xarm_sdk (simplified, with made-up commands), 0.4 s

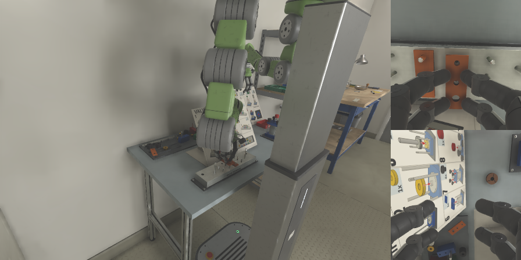R 482 -431 290, 0 0 -100, -100 3 0, 44, tips 18 -31 146, 18 30 146, -18 30 146, -18 -30 146. L 163 67 76, 0 -1 -100, 0 100 -1, 10, tips 19 12 147, 18 -14 147, -18 -14 147, -18 15 146. Base. Camera -329 687 551, 69 -60 -40, -64 -77 4
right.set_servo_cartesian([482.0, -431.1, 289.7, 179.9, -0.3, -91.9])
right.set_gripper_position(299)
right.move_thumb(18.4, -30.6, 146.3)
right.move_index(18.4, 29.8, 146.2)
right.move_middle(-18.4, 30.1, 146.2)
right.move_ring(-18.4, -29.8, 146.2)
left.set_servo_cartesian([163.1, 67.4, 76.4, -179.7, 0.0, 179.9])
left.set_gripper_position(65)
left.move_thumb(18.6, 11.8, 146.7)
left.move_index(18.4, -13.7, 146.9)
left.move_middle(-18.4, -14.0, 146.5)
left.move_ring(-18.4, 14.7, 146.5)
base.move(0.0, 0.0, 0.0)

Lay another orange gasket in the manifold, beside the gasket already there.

right.set_servo_cartesian([481.9, -431.3, 289.7, 180.0, -0.3, -91.9])
right.set_gripper_position(301)
right.move_thumb(18.4, -30.1, 145.8)
right.move_index(18.4, 30.1, 146.3)
right.move_middle(-18.4, 30.4, 146.3)
right.move_ring(-18.4, -30.1, 146.3)
left.set_servo_cartesian([163.4, 67.2, 68.4, -179.7, 0.0, 179.9])
left.set_gripper_position(0)
left.move_thumb(18.6, 1.8, 142.1)
left.move_index(18.4, 1.1, 140.2)
left.move_middle(-18.4, -0.9, 140.7)
left.move_ring(-18.4, -0.1, 140.5)
